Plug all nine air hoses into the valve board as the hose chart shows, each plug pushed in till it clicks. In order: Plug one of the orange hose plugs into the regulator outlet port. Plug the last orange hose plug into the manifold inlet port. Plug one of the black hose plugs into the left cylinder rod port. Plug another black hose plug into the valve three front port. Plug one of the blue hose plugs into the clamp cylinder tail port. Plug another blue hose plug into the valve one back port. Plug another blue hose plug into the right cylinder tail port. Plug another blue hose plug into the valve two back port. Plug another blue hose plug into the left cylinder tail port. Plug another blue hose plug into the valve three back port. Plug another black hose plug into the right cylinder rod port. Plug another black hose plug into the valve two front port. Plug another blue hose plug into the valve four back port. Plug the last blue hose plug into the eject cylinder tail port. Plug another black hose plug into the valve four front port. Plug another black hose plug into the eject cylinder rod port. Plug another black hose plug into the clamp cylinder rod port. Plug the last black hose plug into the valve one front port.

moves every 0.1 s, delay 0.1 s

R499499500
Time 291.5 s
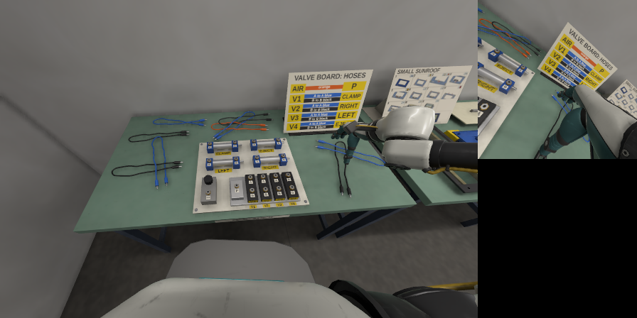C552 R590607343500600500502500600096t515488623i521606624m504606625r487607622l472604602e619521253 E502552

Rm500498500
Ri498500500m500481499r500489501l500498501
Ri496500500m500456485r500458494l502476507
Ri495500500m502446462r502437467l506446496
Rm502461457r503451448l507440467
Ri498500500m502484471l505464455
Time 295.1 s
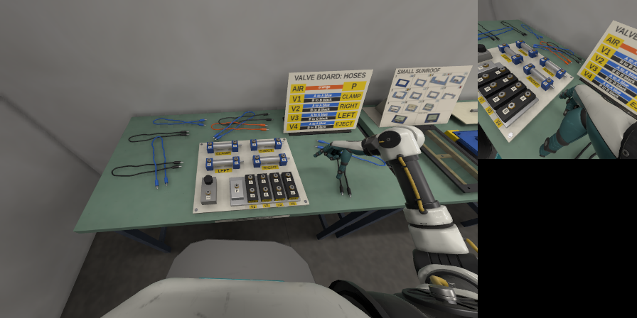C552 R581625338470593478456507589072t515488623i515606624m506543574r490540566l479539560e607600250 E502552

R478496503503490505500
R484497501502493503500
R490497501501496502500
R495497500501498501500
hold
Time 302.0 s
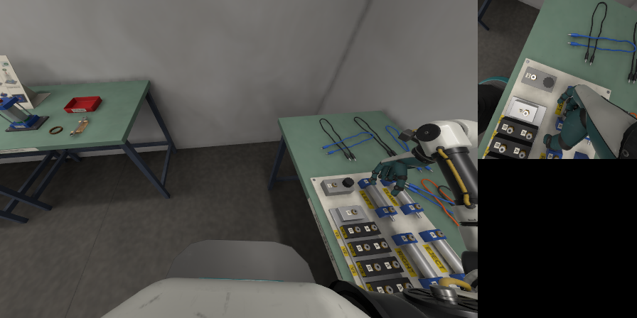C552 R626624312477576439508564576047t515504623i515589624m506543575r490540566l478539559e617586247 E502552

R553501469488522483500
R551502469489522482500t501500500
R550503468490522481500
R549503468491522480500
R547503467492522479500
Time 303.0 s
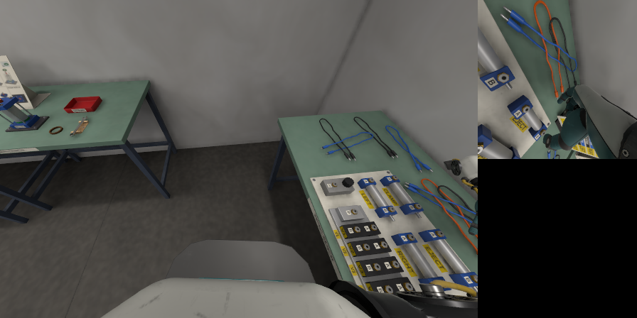C552 R680628278478574437591538513047t515504623i515589624m506543575r490540566l478539559e620579239 E502552

R544514464502513474500
R539518467507509477500
R531522471510504482500
R519521480511500489500
R509519489511497494500
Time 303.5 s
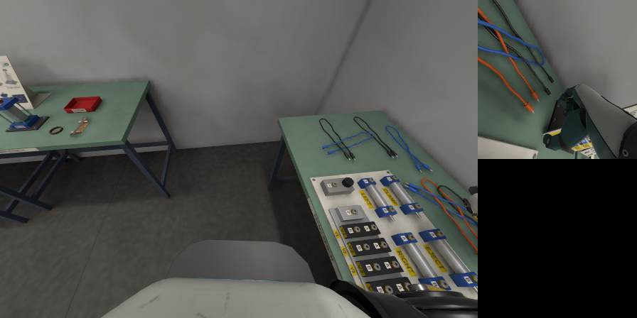C552 R702638262497585447600501497047t515504623i515589624m506543575r490540566l478539559e621578232 E502552

R500515496509496498500
R495512499507496500500
R493509500505496501500
R493506500503497502500
R494502500
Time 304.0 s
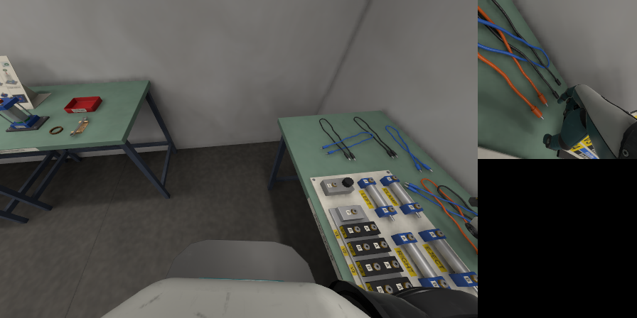C552 R703647261502591459600499504047t515504623i515589624m506543575r490540566l478539559e624568226 E502552

hold
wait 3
Rt500502498i500497495
Rt501508492i501488483
Rt500512484
Rt500511486i501491490
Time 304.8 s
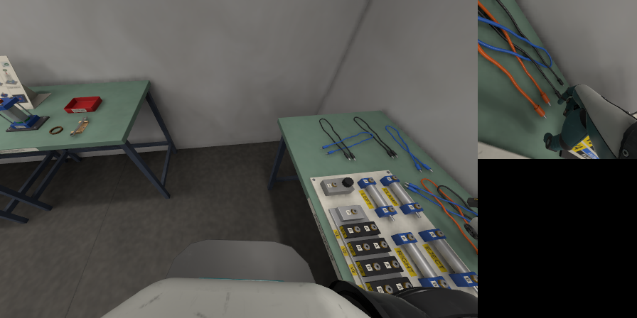C552 R702648261501591459600500504040t516508620i516582617m506543575r490540566l478539559e624568226 E502552

Rt500509491i501491498
Rt501508497i500495500
Rt500504499i500495500
Rt500501500i500496500
Rt500500501
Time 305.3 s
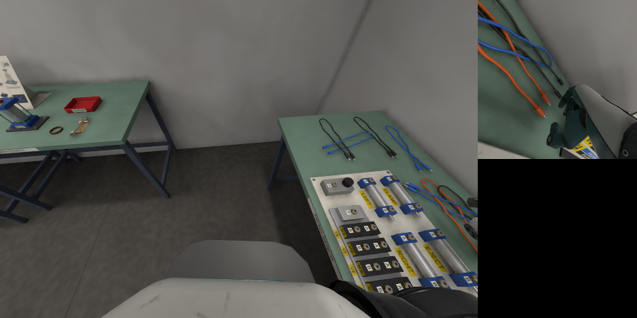C552 R702648261501591459600500504019t517523606i517570608m506543575r490540566l478539559e624568226 E502552

Rt501503500
Rt501504500
Rt500502499i500497499m500500499r500500499
Rt501508497i502491496m500500497r500500497l501500498
Rt500502499i500497499m500500499r500500499l501500500
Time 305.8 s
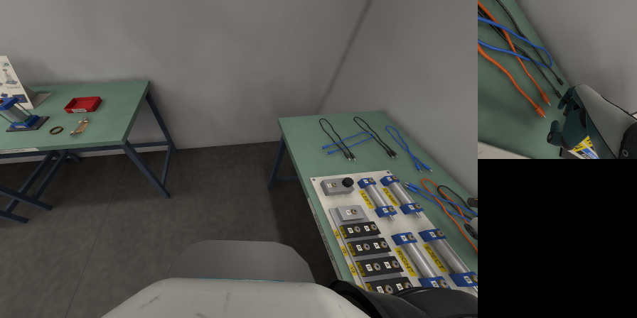C552 R702648261501591459600500504014t517526606i517566607m506543574r490540566l478539559e624568226 E502552

Rt500500501i499503501m500500501r500500501
Rt500497502
Rl500500501
hold
hold
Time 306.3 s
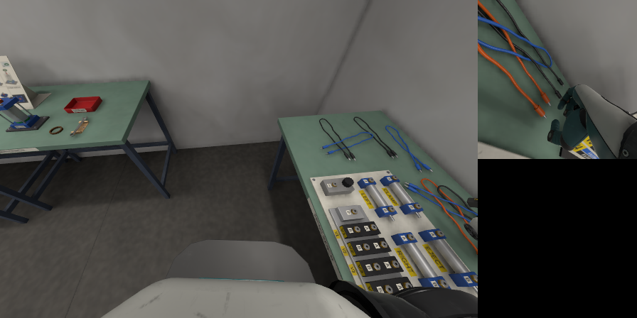C552 R702648261501591459600500504012t517527606i517566607m506543574r490540566l479539559e624568226 E502552

R499501501501501499500
R499506504
R497512507501502500500
R497513508501503500500
R496514508501503500500
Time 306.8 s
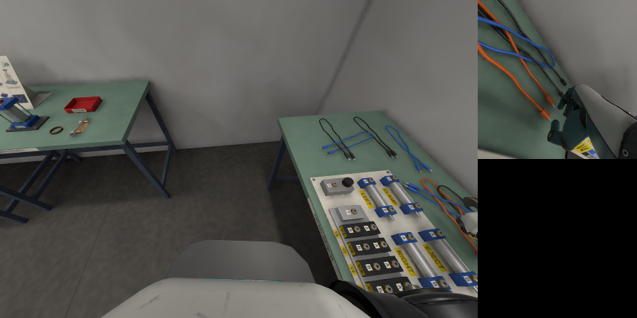C552 R703652264500592461600500501012t517527606i517566607m506543574r490540566l479539560e620580228 E502552

R497512505
R497509502
R497506500
R498502499
R498501499i500501501
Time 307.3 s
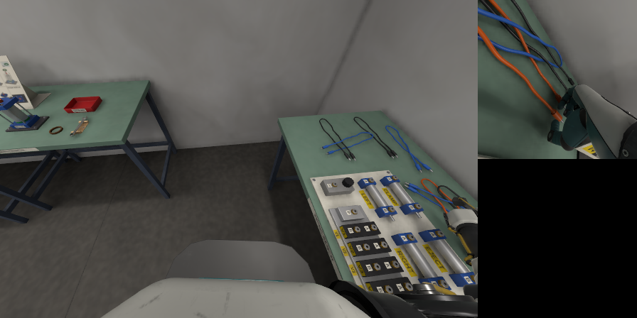C552 R703658266500592461600500499012t517527606i517566607m506543574r490540566l479539560e615591235 E502552

hold
hold
hold
hold
hold
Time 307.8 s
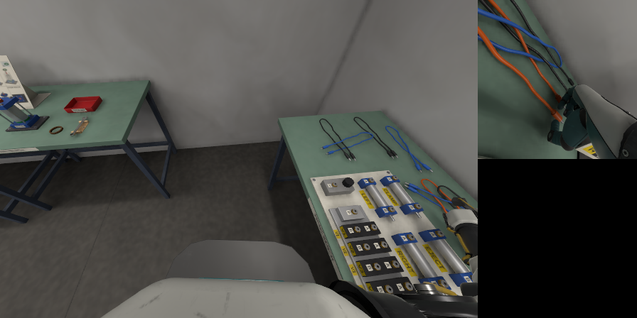C552 R703658266501592461600499499012t517527606i517566607m506543574r490540566l479539560e615591236 E502552

hold
R497504499t500505500i500496501
R497506499
R497507499i500496501
Rt500502500i501495500
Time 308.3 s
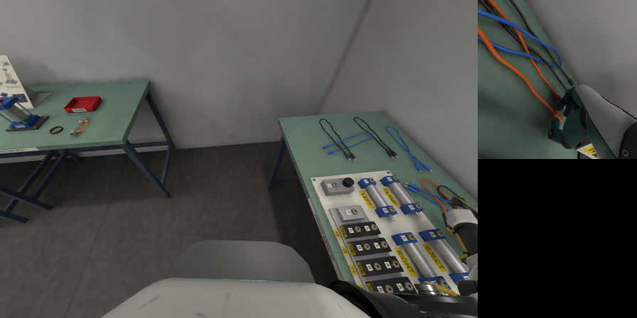C552 R704658266502592461600498499006t517531607i518562608m506543574r490540566l479539560e615592237 E502552

Ri500496501
R497505498t500502500i500497501
Rt501502498i501497498
Rt502511494i502490494m500500498r500500497l500500498
Rt503519489i504484489m500500497
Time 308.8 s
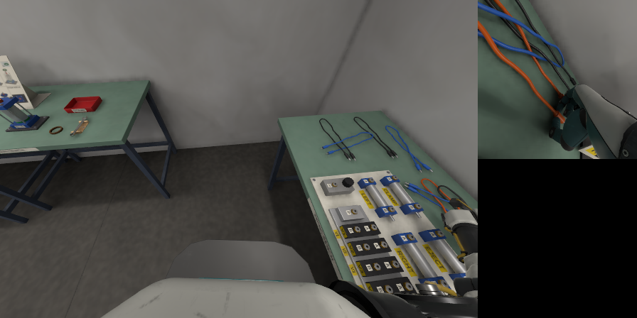C552 R703660266500592461600500499002t518533606i519558607m506543574r490540566l479539560e614593238 E502552

Rt502520488i504481487m500500497r500500497l501500497
R497497499t502521489i504480487m500500497r500500497
R501491499500500501500t502520489m500500497l501500498
R504484499i504479486m500500497r500500497l500500498
R503477499t501516491i503482488m500500497l500500498
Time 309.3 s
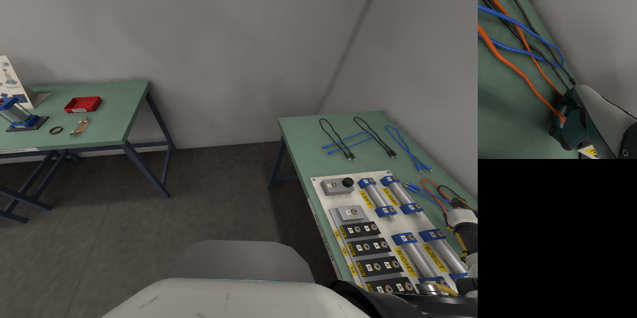C552 R704657266499592461600501499000t518535606i519557608m506543568r491540561l479540555e615591238 E502552

R498473500t501512494i503486491m500500497r500500497l500500498
R489465506495500496500t500508497i501490494m500500497l500501498
R481458513490499492500t501510495i503488492m500500497r499501497l500501498
R475454521488498487500t501513494i503485491m500501498l500501498
R471453525488498484500t502515492i504484489m500501498
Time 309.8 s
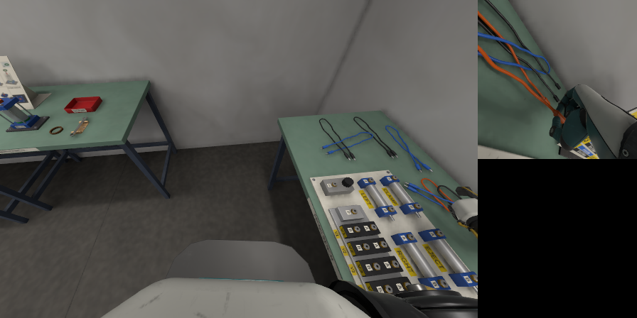C552 R700642270507588453600492501001t518534606i518557608m506544564r490541557l479541552e619582231 E502552

R469454526490497482500t502517490i504482487m500501499r500502499l500501499
R467454527493496481500t502519489i504480485
R467454526496496481500t502520488i505479484
R466454525499495481500
R466455524501494481500
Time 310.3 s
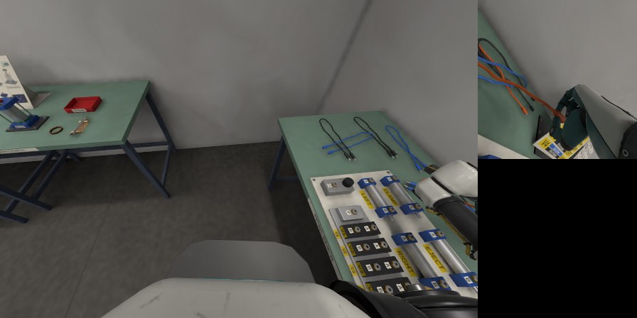C552 R685617283539573444591460510001t518535606i519557608m506545563r490543556l478542551e619583230 E502552

R466456523504494481500
R467455523507494482500
R466454523509493482500
R467454522511492483500
R469454521513492485500
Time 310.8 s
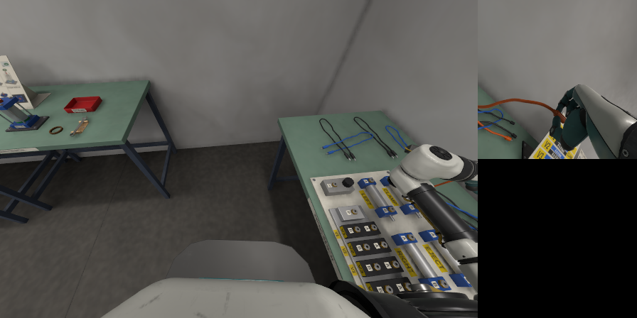C552 R669594296568561459571431514001t518535605i519557608m506545563r490543556l478542551e616589232 E502552

R471452520516492487500
R471451519518491488500
R470454520521489491500t503519489i505479483
R469459521524488494500
R468466522525487497500
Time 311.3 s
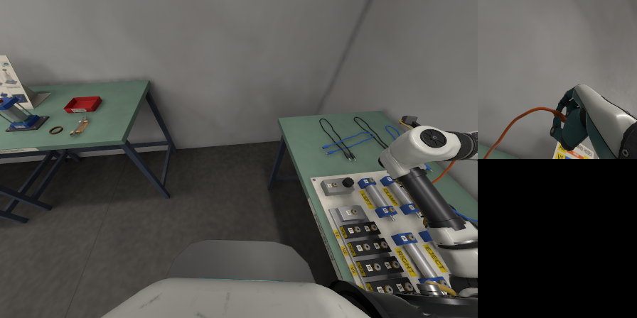C552 R654569308584554492554416498001t517535605i519557608m506545563r490543556l478542551e613593239 E502552

R468474523525485501500
R468482524525485504500
R469487524524485507500
R468491524523485510500t503519491
R468494524522485511500
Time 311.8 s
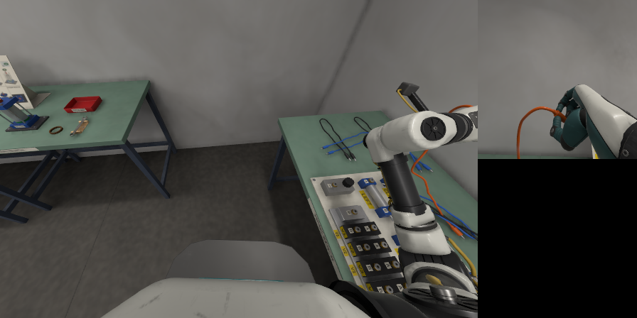C552 R637559322576553538563426476001t517535605i519557608m506545563r490543556l478542551e602604252 E502552

R468497524521485513500
R467498525521485515500
R467499526520486516500t504517492i505480484
R466500527519487517500t504513495i504484487m500501499r500501499l500501499
R465500526518487518500t503508498i503487491m500501498
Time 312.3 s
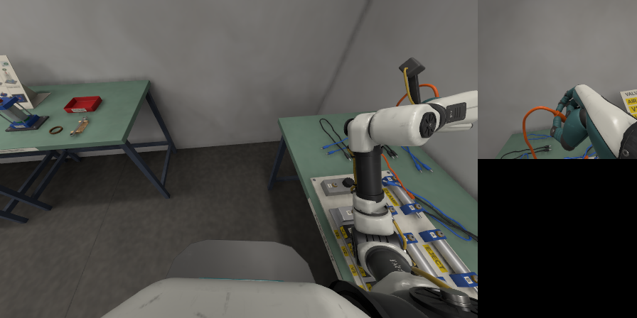C552 R619558337547547574586457473001t517535606i519557608m506545563r490543556l478542551e584613265 E502552

R466500525516488518500t502507498i503489492m500500499
R470500523514490516500
R474500520511492514500t501510495m500500501
R479500515508494511500t501513493i502489492l500499501
R485500510506496508500
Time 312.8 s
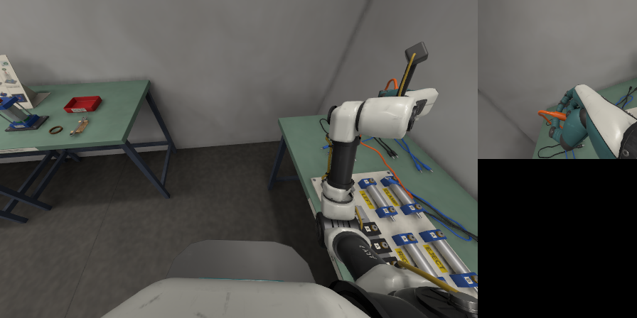C552 R603558350519536591598491483003t518532608i519556606m506545562r490543555l478543550e565616275 E502552

R491499504t502514493i502488492
R496498500501499501500t503516491i501486490l501500500
hold
Ri503486491
hold
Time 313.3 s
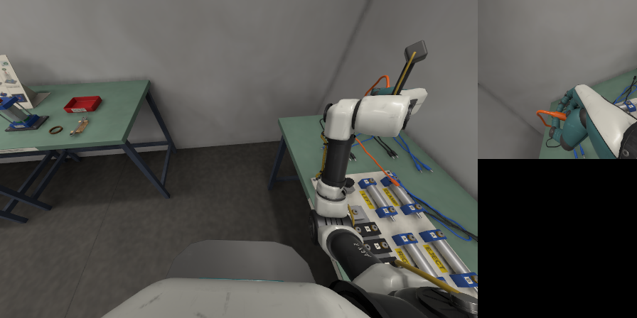C552 R600559352515533593599497485003t518533607i519555606m506546562r490543555l478542551e561616277 E502552

hold
hold
hold
R499498498501500499500
R498498493504501497500
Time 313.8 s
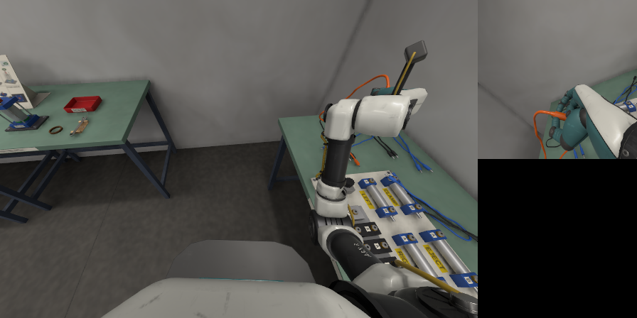C552 R600559352515533593599497485003t518533607i519556606m506546562r490543555l478542551e561616277 E502552

R498498486506502494500
R498499478509503492500
R497501473510503490500
R497514471507504491500
R497528472503504494500t502517491
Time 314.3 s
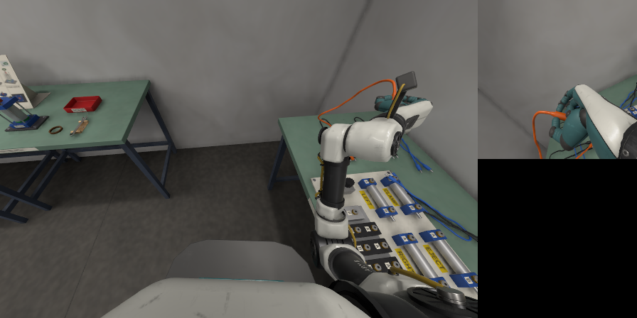C552 R600559343522518596597486480003t518533607i519556606m506546562r490543555l478542551e561623265 E502552

R497541477498503498500
R497547483494502503500t502516491i503486491
R497552485492501506500
R496552486491500506500t503517491
R496552487491498507500t503516491
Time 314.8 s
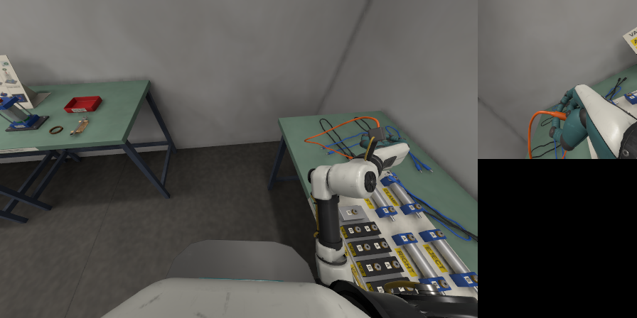C552 R599584332526526593596487477003t517533607i519556606m506546562r490543555l478542551e560630238 E502552

R496553487491497508500
R497553489491497508500
R497553492492496508500
R497552498493497507500t502517491
R498548503495498505500t502516491
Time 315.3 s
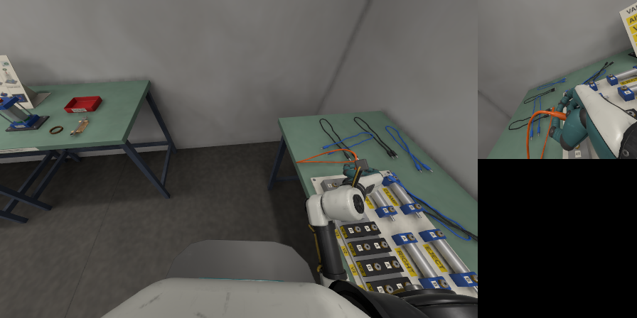C552 R597614326516543589599497484003t518533607i519556606m506546562r490543555l478542551e561629218 E502552

R499542509t502515492i503487492
R500533512499499501500t502511494i502490494
R500524512t502510495i502491495
R499516509t502511494
R499508505
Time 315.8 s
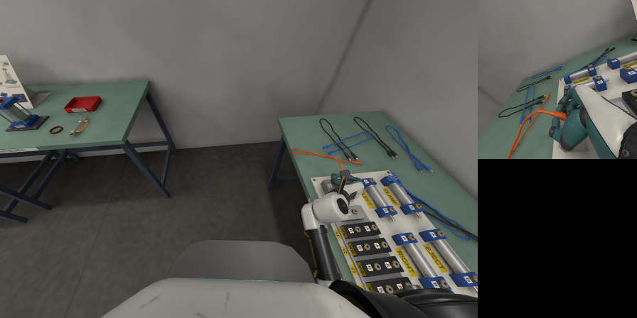C552 R598633331513547587599500486003t518533607i520556606m506546562r490543555l478542551e559629216 E502552

Rt501510495
hold
hold
hold
R499499501
R499499502
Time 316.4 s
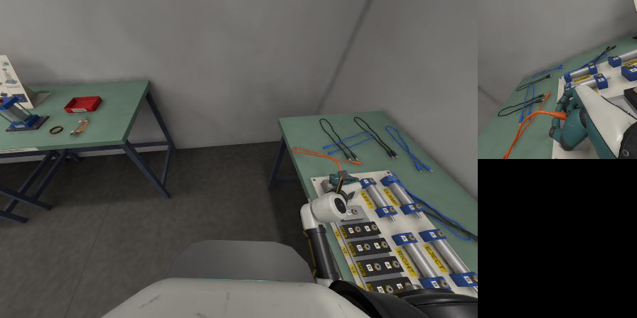C552 R598635332513547587599500486003t518533607i520556606m506546562r490543555l478542551e559629216 E502552

hold
hold
hold
R498502505
R497506509
R497508511
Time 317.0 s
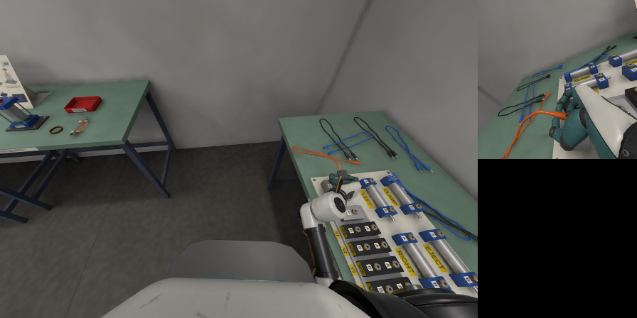C552 R597635333512547587599500486003t518533607i520556606m506546562r490543555l478542551e558630218 E502552

R497509510
R497509506
R498508502
R499506500
R499505499
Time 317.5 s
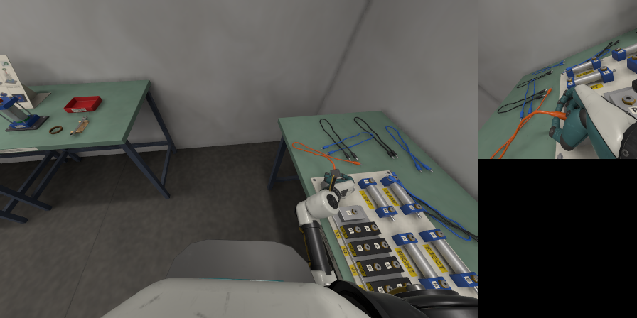C552 R597641337513547587599500486003t518533607i520556606m506546562r490543555l478542551e556630221 E502552

R499502498
R498501497t503513493i501489494r500500501
R498500497t503515491i501487492
R498500496t503517490i502486491
R499498495t502519489i503484490
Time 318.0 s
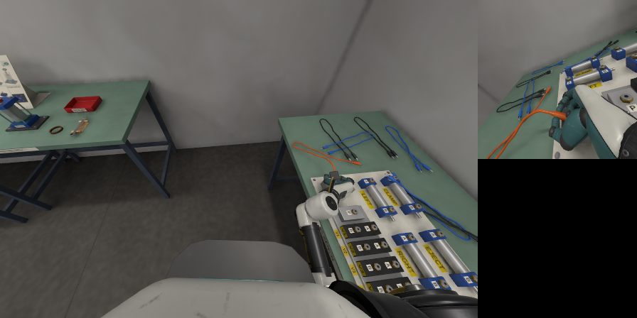C552 R596642336512547587599500486003t519533607i519556606m506546562r490543556l478542550e556630220 E502552

R501497494t503521487i503482488
R501496496t503520488
Rt502516491i502486491r499500499
Rt502514493i502488493
hold
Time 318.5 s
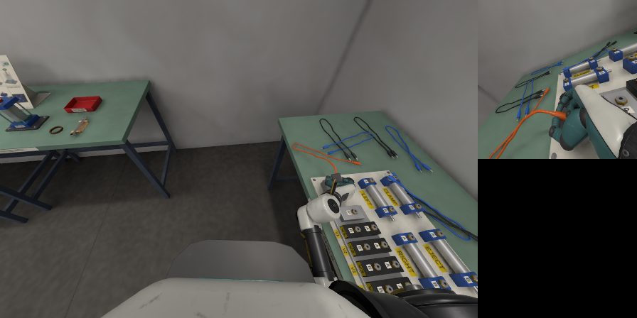C552 R597641333512547587599500486002t518534607i519556606m506546562r490543556l478542551e557630217 E502552

Rt502510495i501491495
hold
hold
hold
hold
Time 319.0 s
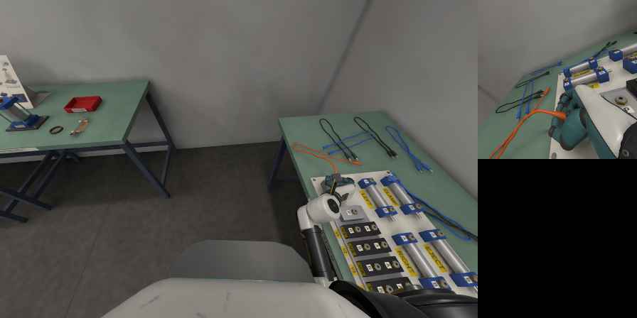C552 R597641333513547587599500486003t519533607i519556607m506546562r490543556l478542551e557630217 E502552

hold
R500498497
R501497494
R502497493
R503497493
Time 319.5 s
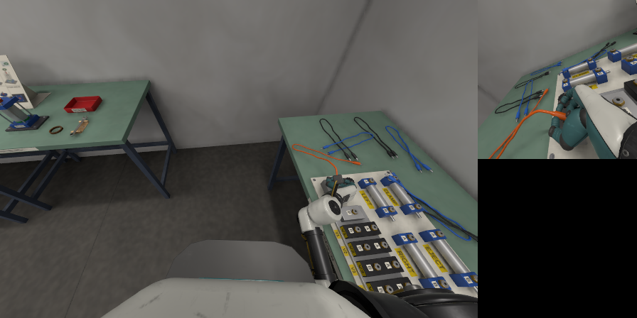C552 R597641332512547587599500486003t519533607i519556607m506546562r490543556l478542551e558629216 E502552

R503498492
R502499494
R500498499
R498497503
hold
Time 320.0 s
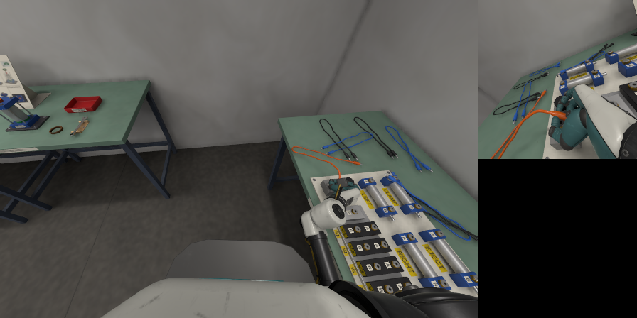C552 R598640329512547587599500486003t519533607i519556607m506546562r490543556l478542551e560628213 E502552

R498499502
R499499501
hold
hold
R499496501
R498493501
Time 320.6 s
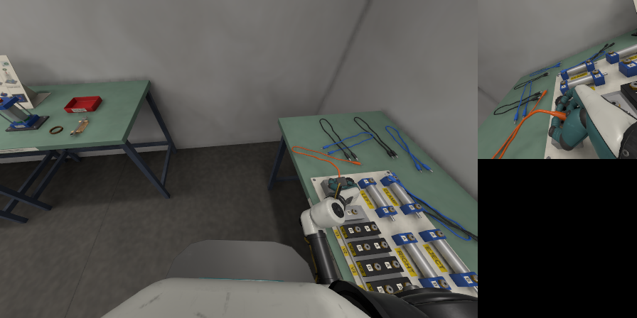C552 R598640330513547587599500486003t519533607i519556607m506546562r490543556l478542551e560629214 E502552

R498492501
R499494500
R499496500
hold
hold
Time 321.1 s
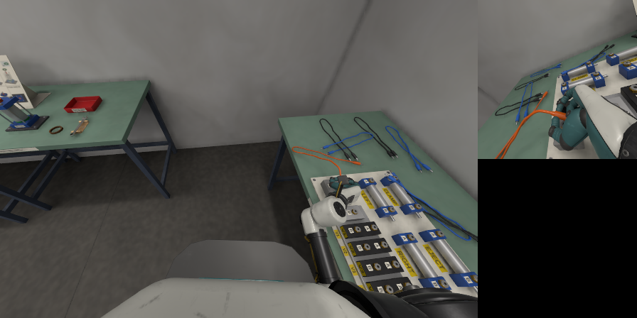C552 R598638330512547587599500486003t519533607i519556607m506546562r490543556l478542551e560629214 E502552

hold
hold
hold
R500502509
R501506518
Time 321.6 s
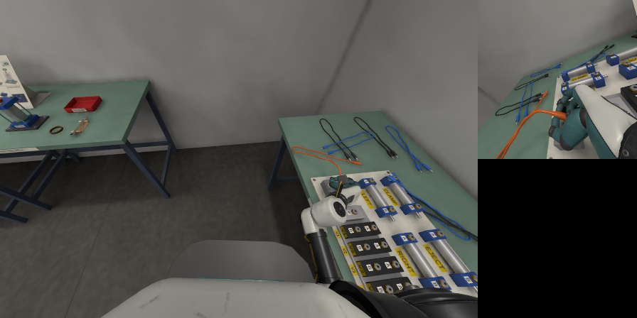C552 R598637330513547587599500486003t519533607i519556607m506546562r490543556l478542551e560629214 E502552

R501508521t500510494
R501508519
R500508512
R499507504
R498508499t501511494i502490494
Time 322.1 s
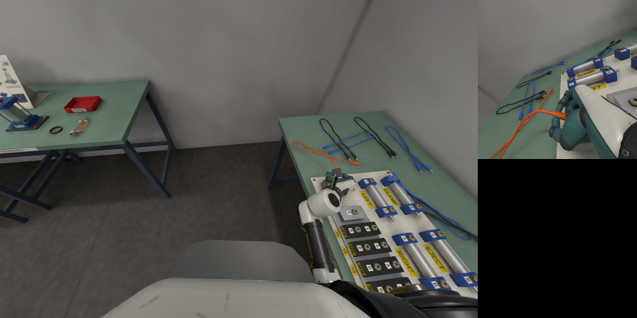C552 R599641338513547587599500486002t518533607i519556607m506546562r490543556l478542550e558630222 E502552

R498509499t501513493i502488493
R498510498t502516491i501486491
R497509497t502518489i499485490
R497509495t503520487i504483489
R496509493t503522486i504481488
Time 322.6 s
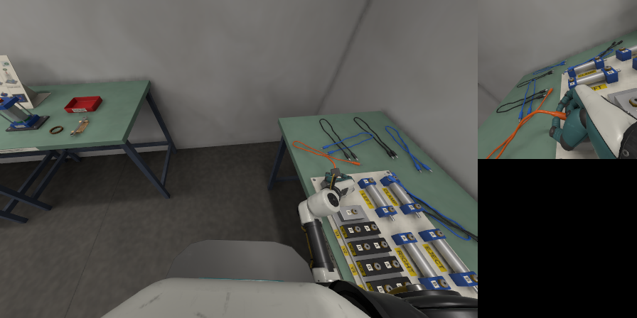C552 R599642339512548587599499487002t518534606i519556606m506546562r489543556l479542550e559630223 E502552

R496506491
R497503491
R499500491i504481487
R500499491
R500498494502501500500
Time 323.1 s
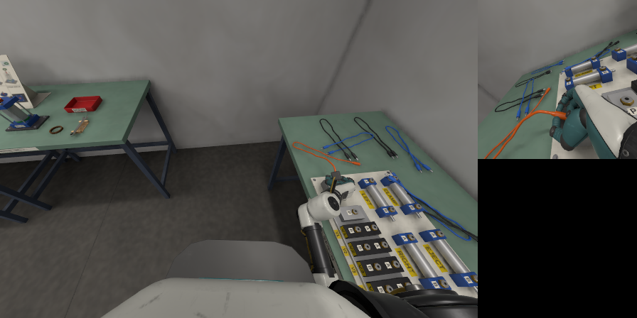C552 R598642335512548587599500486002t517534606i519556607m506546562r490543556l479542550e558630219 E502552

Rt502518489i503484490
Rt502515491i503486492
hold
R499498500
R499492500
